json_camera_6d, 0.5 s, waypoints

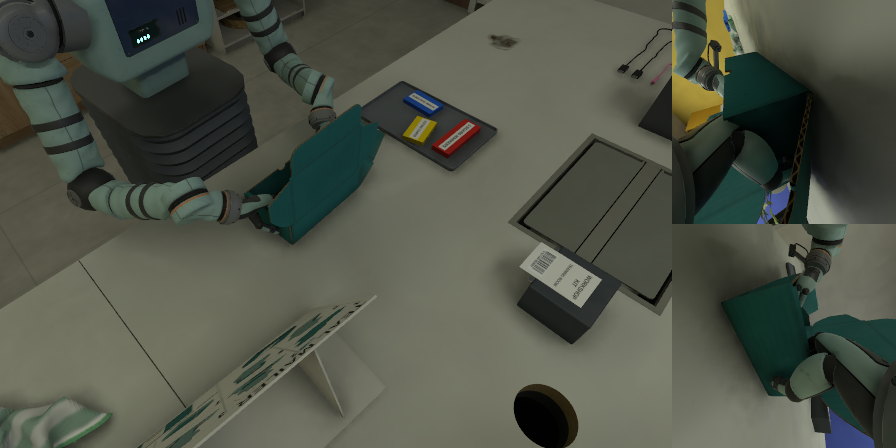R -117 10 870, 49 68 54, 65 -70 29, 4, tips 12 34 102, 16 50 104, 4 51 105. L 6 -118 971, 65 75 13, 63 -63 45, 0, tips 17 -31 91, 16 -42 92, 6 -38 53. Base. Camera 1470, -3 -61 -79
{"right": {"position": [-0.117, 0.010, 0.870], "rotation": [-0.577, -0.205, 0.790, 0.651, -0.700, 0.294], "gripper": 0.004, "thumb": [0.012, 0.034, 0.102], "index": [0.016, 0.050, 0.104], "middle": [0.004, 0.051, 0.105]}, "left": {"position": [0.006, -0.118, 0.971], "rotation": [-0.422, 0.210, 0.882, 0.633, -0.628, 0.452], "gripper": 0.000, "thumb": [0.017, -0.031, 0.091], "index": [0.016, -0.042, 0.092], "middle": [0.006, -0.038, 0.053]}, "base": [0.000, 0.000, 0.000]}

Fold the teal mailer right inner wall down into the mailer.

{"right": {"position": [-0.114, 0.010, 0.872], "rotation": [-0.511, 0.027, 0.859, 0.662, -0.625, 0.414], "gripper": 0.000, "thumb": [0.014, 0.037, 0.102], "index": [0.017, 0.047, 0.104], "middle": [0.004, 0.047, 0.102]}, "left": {"position": [0.007, -0.114, 0.977], "rotation": [-0.389, 0.245, 0.888, 0.637, -0.625, 0.451], "gripper": 0.000, "thumb": [0.017, -0.047, 0.080], "index": [0.019, -0.027, 0.080], "middle": [0.005, -0.038, 0.053]}, "base": [0.001, 0.000, 0.000]}
